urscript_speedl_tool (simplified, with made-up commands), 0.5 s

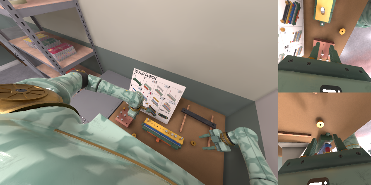R 417 678 118, -50 87 2, -4 0 -100, 55. L -23 622 282, -1 100 0, -53 -1 -85, 32. Base. Camera 789, 0 78 62, 100 0 0

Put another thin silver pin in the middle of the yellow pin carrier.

right: speedl(in_tool([0.000, 0.000, 0.000, 0.00, 0.00, 0.00]), a=5)
right: rq_move(127)
left: speedl(in_tool([-0.178, 0.020, 0.110, 0.01, 0.02, -0.02]), a=5)
left: rq_move(180)
set_base([0.000, 0.000, 0.000])
